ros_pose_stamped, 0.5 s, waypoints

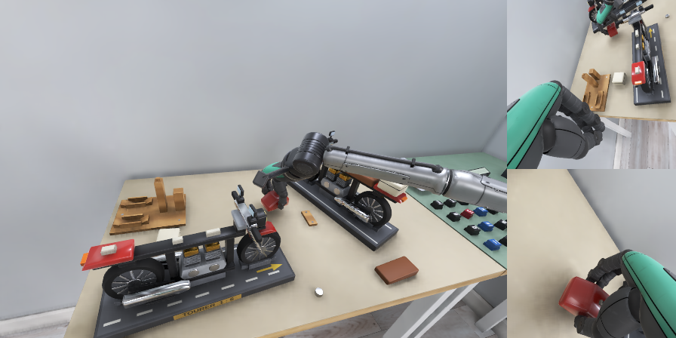R 642 -218 48, 5 -17 -98, 96 28 0, 36, tips 15 20 124, 23 71 125, 6 71 125, -9 41 58, -21 39 53. L 468 299 289, -1 -1 -100, -57 82 0, 0, tips 15 -42 124, 24 -50 126, 6 -49 124, -10 -42 60, -21 -40 54. Base. Camera 214 -24 431, 81 -24 -53, -24 -97 7
right_pose: {position: {x: 0.6418, y: -0.2183, z: 0.0485}, orientation: {x: 0.599, y: 0.796, z: -0.053, w: 0.070}}
right_gripper: {position: 0.0365}
right_thumb: {thumb_x: 0.0151, thumb_y: 0.0197, thumb_z: 0.1243}
right_index: {index_x: 0.0233, index_y: 0.0712, index_z: 0.1250}
right_middle: {middle_x: 0.0058, middle_y: 0.0712, middle_z: 0.1249}
right_ring: {ring_x: -0.0095, ring_y: 0.0408, ring_z: 0.0578}
right_little: {little_x: -0.0210, little_y: 0.0390, little_z: 0.0530}
left_pose: {position: {x: 0.4677, y: 0.2989, z: 0.2887}, orientation: {x: 0.300, y: -0.954, z: 0.002, w: 0.004}}
left_gripper: {position: 0.0000}
left_thumb: {thumb_x: 0.0152, thumb_y: -0.0416, thumb_z: 0.1238}
left_index: {index_x: 0.0236, index_y: -0.0502, index_z: 0.1256}
left_middle: {middle_x: 0.0057, middle_y: -0.0494, middle_z: 0.1245}
left_ring: {ring_x: -0.0098, ring_y: -0.0418, ring_z: 0.0599}
left_little: {little_x: -0.0210, little_y: -0.0402, little_z: 0.0545}
base: {forward: 0.0000, left: 0.0000, turn_left: 0.000}

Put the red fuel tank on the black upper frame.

right_pose: {position: {x: 0.6424, y: -0.2185, z: 0.0671}, orientation: {x: 0.599, y: 0.796, z: -0.054, w: 0.069}}
right_gripper: {position: 0.0219}
right_thumb: {thumb_x: 0.0166, thumb_y: 0.0429, thumb_z: 0.1183}
right_index: {index_x: 0.0228, index_y: 0.0600, index_z: 0.1226}
right_middle: {middle_x: 0.0059, middle_y: 0.0610, middle_z: 0.1216}
right_ring: {ring_x: -0.0100, ring_y: 0.0417, ring_z: 0.0565}
right_little: {little_x: -0.0213, little_y: 0.0408, little_z: 0.0511}
left_pose: {position: {x: 0.4676, y: 0.2990, z: 0.2886}, orientation: {x: 0.300, y: -0.954, z: 0.002, w: 0.004}}
left_thumb: {thumb_x: 0.0156, thumb_y: -0.0446, thumb_z: 0.1225}
left_index: {index_x: 0.0228, index_y: -0.0478, index_z: 0.1242}
left_middle: {middle_x: 0.0056, middle_y: -0.0481, middle_z: 0.1241}
left_ring: {ring_x: -0.0099, ring_y: -0.0419, ring_z: 0.0595}
left_little: {little_x: -0.0206, little_y: -0.0401, little_z: 0.0546}
base: {forward: 0.0001, left: -0.0001, turn_left: 0.000}
